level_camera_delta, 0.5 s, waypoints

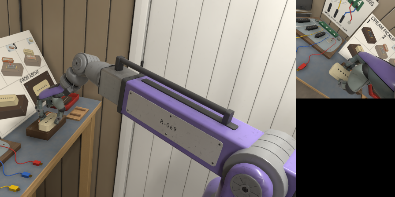R -255 482 808, 1 100 1, -98 0 20, 30, tips 16 24 122, 23 69 123, 6 69 123, -8 29 65, -17 31 57. Camera 570, 6 41 91, 99 -14 0

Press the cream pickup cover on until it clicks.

R466509578501500498485t504537484i498480495m500481493r499501498l500500501
